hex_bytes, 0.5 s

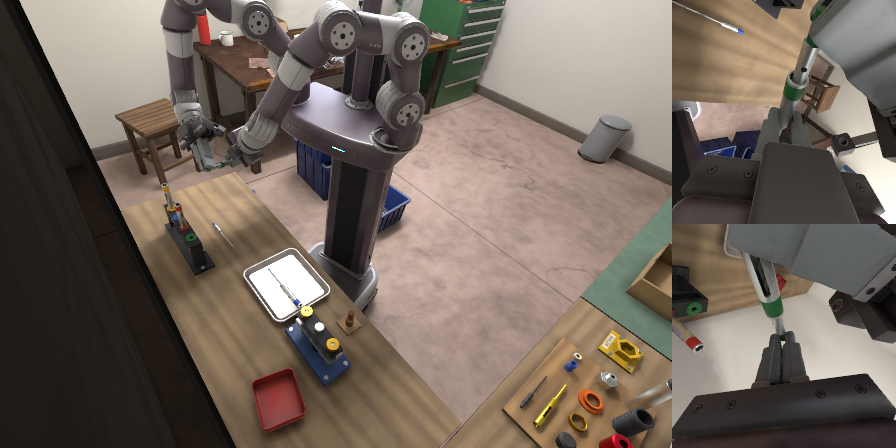R -295 564 767, 42 42 -81, 75 -66 5, 6. L -252 606 862, -51 75 42, -62 -66 43, 16. Base. Camera 1625, 6 70 71, 100 -9 0

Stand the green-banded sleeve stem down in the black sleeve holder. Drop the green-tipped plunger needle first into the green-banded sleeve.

87C7F67BE800800800FFF800800800800800800FFF800800800
